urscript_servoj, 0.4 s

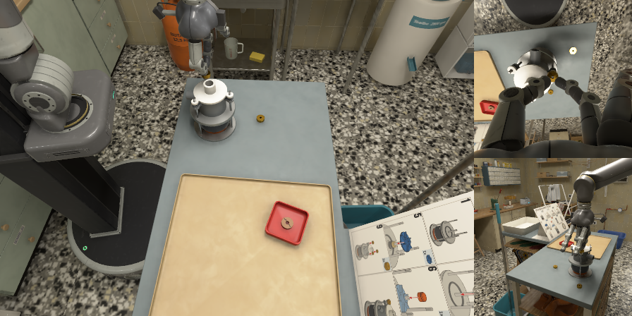R joints -1 -1 2 115 -22 79 -89, 466 23 1054, 0 0 -100, 35 94 0, 6, tips 0 -16 176, 30 121 160, 0 14 178, -30 124 157. Torso joints 676. Camera 476 -603 1563, 6 53 -85, 99 -14 -2
servoj([-0.0167, -0.0260, 0.0389, 2.0017, -0.3893, 1.3755, -1.5480])
rq_move(244)
set_thumb([0.000, -0.016, 0.176])
set_index([0.030, 0.121, 0.160])
set_middle([0.000, 0.014, 0.178])
set_ring([-0.030, 0.124, 0.157])
set_torso([0.676])

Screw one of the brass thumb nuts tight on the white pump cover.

servoj([-0.0257, -0.0185, 0.0268, 2.0175, -0.3775, 1.3477, -2.3049])
rq_move(243)
set_index([0.030, 0.126, 0.156])
set_middle([0.000, 0.013, 0.178])
set_ring([-0.030, 0.125, 0.157])
